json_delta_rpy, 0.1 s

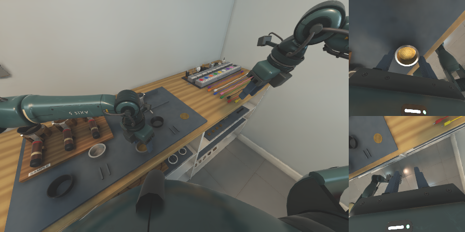R 418 -318 227, 28 9 -96, 30 -95 0, 39. L 380 78 47, 0 0 -100, -66 -76 0, 66. Base. Camera 110 -12 456, 71 -10 -70, -14 -99 0

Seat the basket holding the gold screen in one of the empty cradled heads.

{"left": {"grip": 0.28}}
